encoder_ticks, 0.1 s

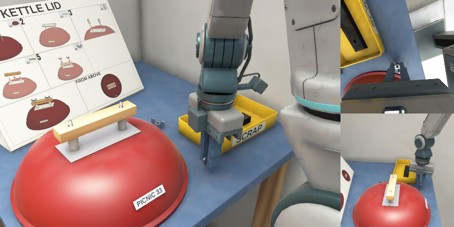R joints 6 17 -26 139 17 27 -119, 339 -164 36, 0 1 -100, -95 30 1, 14. Torso joints 451. Base. Camera 50 234 408, 62 -61 -49, -70 -72 2
2122,2242,1748,3625,2239,2360,691,14,451,0,0,2048

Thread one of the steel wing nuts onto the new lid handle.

2096,2184,1740,3606,2162,2426,676,0,451,0,0,2048
